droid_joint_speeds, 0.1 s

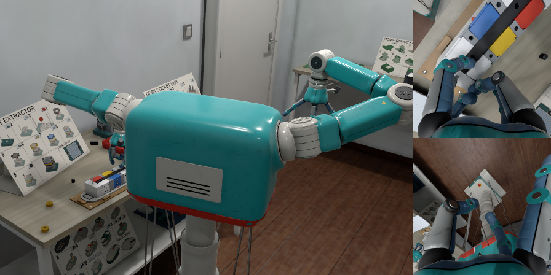R joints 86 77 -55 122 113 -101 -112, 354 -273 359, 0 0 -100, -100 0 0, 19, tips 0 -16 123, 93 0 111, 0 16 123, -96 0 108. L joints 37 90 -62 117 -93 78 -161, 275 456 80, -28 5 -96, -92 29 28, 0, tips 0 -18 99, 23 0 123, 0 -19 87, -23 0 123. Torso joints 492. Base. Camera -1082 -354 912, 87 28 -41, 32 -95 4

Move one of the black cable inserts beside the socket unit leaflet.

[0.00, 0.00, 0.00, 0.00, 0.00, 0.00, 0.00, 0.85, 0.000, 0.000, 0.000, 0.000, 0.000, 0.000, 0.000, 0.000, 0.000, 0.000, 0.000, 0.000, 0.11, 0.19, 0.12, 0.13, 0.22, 0.15, -0.02, 1.00, 0.000, 0.000, 0.000, 0.000, 0.000, 0.000, 0.000, 0.000, 0.000, 0.000, 0.000, 0.000, 0.000, 0.000, 0.000, 0.00]
